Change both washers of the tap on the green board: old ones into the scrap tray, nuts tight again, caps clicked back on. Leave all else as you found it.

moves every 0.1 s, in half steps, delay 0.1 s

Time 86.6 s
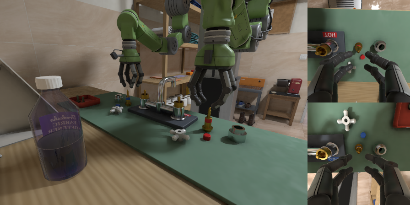C518 R472530415500600500424500565029t518478646i518523646m482522647r482477646e517487475 L537530349500600500576500435029t519522646i518477646m482478647r482522647e586484406

hold
hold
R500514500 L500516502
R498532498500498500500 L498534502
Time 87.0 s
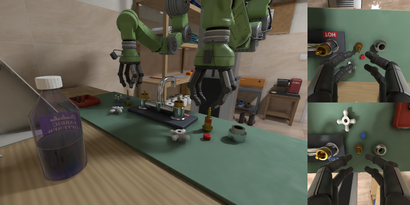C518 R472531415500600500424500565029t518478646i518523646m482522647r482477646e517487475 L537530349500600500576500435029t519522646i518477646m482478647r482522647e586485406

R498552500 L498552502
R500562502t500502500i500498500m500497500r500502500 L500562500t500498500i500502500m500503500r500497500
R500550502t500507500i500492500m500491500r500508500 L502550502t500492500i500508500m500508500r500492500
R502530502t500511500i500489500m500488500r500511500 L502530502t500489500i500511500m500512500r500488500
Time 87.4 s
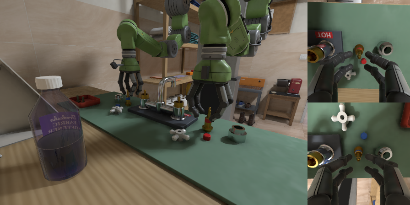C518 R471542415501600500423500564027t518479646i518522646m482521647r482478646e518492475 L536542349500600500576500435027t519521646i518478646m482479647r482521647e587490407

R502514502t500505500i500495500m500499499r500505500 L502514502t500497500i500503500m500502500r500498500
Rt500503499i500494498m500493497r500506498 Lt500496498i500508497m500508497r500492497
Rt500510495i500483492m500485492r500514493 Lt500489494i500519491m500516491r500484491
Rt500518491i500474486m500474487r500524487 Lt500482491i500528486m500525486r500474486
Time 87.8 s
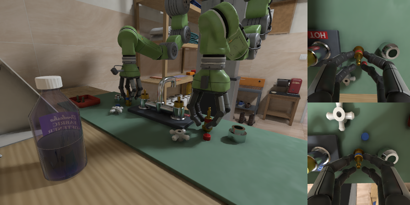C518 R471545415500600500423500564016t518484646i518516646m482513645r482487645e518493476 L537545349500600500576500435016t519516646i518484646m482488645r482512645e587491407

Rt500518491i500474487 Li500526487m500519489r500481489
Rt500520491i500473487m500482491r500518491 Lt499486495i500519492m500510496r500490496
Lt499492498i500512496m500503500r500497500
hold
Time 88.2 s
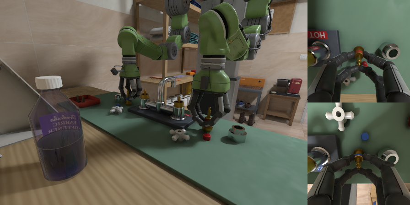C518 R471546415500600500423500564014t518485645i518515645m482504642r482494642e518493476 L537545349500600500576500435014t519515646i518485646m482494642r482505642e587491407

R502494502 L500496502t500492497
R502480502 L500482502
R502460502 L500460502
R506432497 L499432506
